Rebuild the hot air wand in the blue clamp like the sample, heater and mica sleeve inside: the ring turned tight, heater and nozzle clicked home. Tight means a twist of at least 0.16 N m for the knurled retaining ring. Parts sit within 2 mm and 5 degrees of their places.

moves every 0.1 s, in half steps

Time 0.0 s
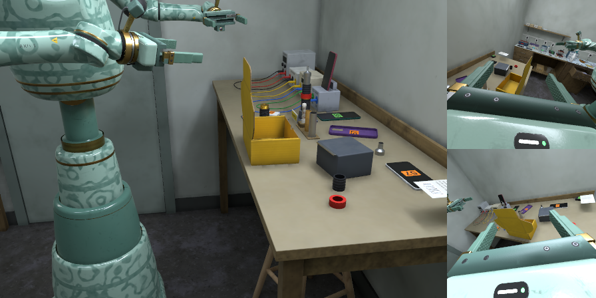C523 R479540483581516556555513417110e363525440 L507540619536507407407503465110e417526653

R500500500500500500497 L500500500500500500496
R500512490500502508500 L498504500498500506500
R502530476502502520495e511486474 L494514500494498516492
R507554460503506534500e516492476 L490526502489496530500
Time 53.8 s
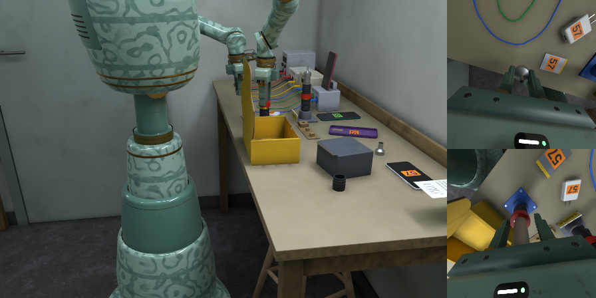C523 R533608600498600502528499596052e542508541 L516614655507600501521500402027e446529660

R500498500501382498500
R500498500501382498500
R500498500501384496500
R498500499501410498481
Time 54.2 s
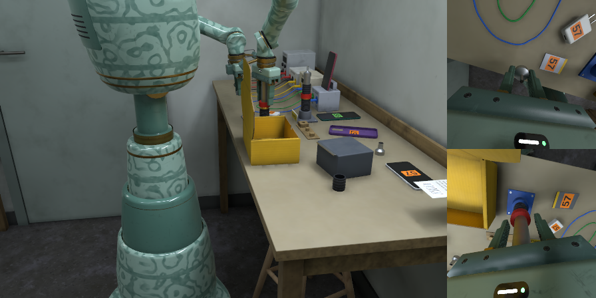C523 R533608600498600502445497583052e542505543 L516614655507600501521500402027e446529660

R498500499498458499500
R500498500500490500500
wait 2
R499498502500502500493
R499498502500500500504
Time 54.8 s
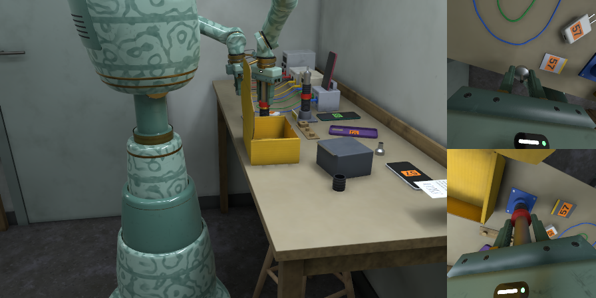C523 R533608599498600502436497577039e541505544 L516614655507600501521500402027e446529660

hold
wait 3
R499498502500550500500
R499498502499600502500
R499498502499618502500
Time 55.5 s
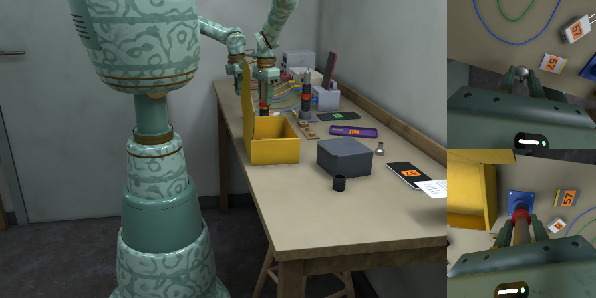C523 R533608599498600502458498591039e541506543 L516614655507600501521500402027e446529660

R499498502499618502500
R499500504499618502500
R499500504499620502500
R499500504501620503500
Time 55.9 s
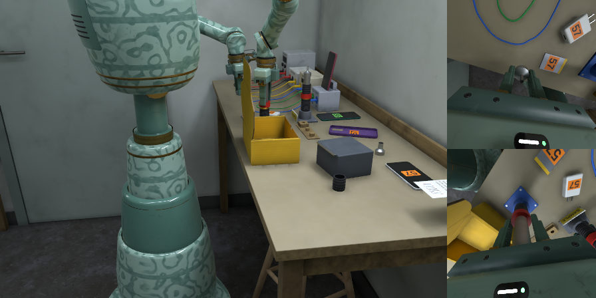C523 R533608599498600501554500584039e542509541 L516614654507600501521500402027e446529660

R498500506501618503500
R498500506501618503500
R500500506501618503500
R500500506501618503500
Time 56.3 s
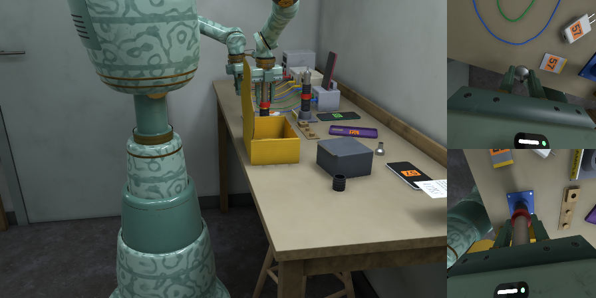C523 R533608599498600501599501510039e542512539 L516614654507600501521500402027e446529660

R502500507501620503500
R502500507501620503500
R503500505501618503500
R504500506502618501500
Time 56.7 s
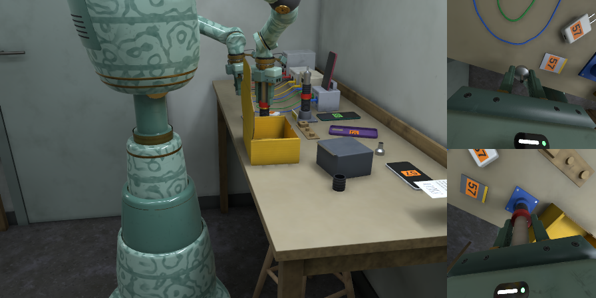C523 R532608599498600501570502429039e541516537 L516614655507600501521500402027e446529660

R504500506502620501500
R505500504502620501500
R505502504502618501500
R504502501502618501500
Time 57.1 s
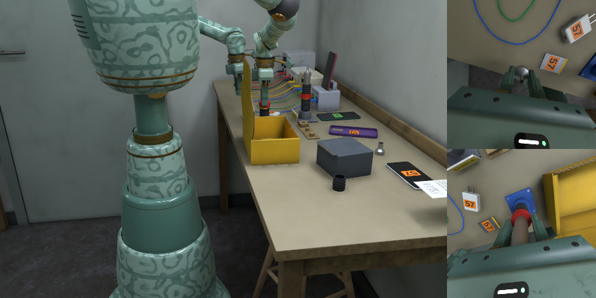C523 R532608600497600501499501400039e539521534 L516614655507600501521500402027e446529660

R504502501500618500500
R504502499500618500500
R503502499499612502500
R503502497499570502500
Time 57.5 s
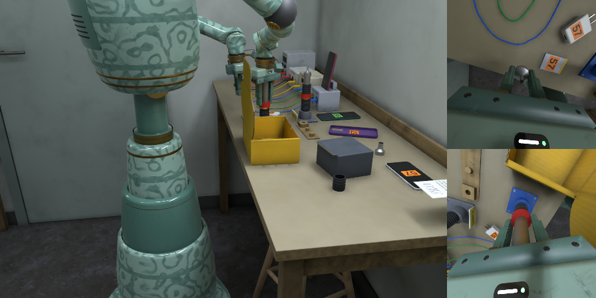C523 R533608600498600502422500438039e537526531 L516614655507600501521500402027e446529660

R503502497500524500500
hold
hold
R501502496500500500513
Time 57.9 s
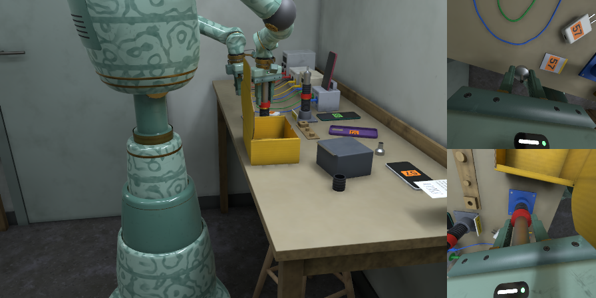C523 R533608600498600502411499455039e537526531 L516614655507600501521500402027e446529660

hold
hold
hold
R498498499498492499500
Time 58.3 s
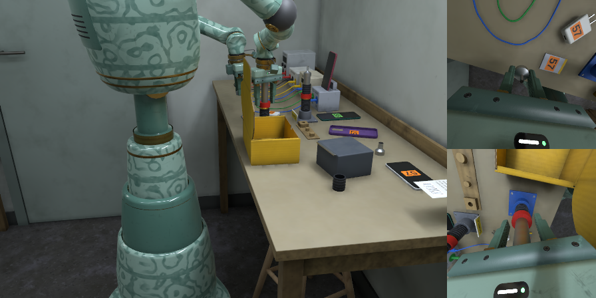C523 R533608600498600502411499454052e537526531 L516614655507600501521500402027e446529660

R499498502500452500500
R499496502500406500500
R499496502501386498500
R499498502501384498500
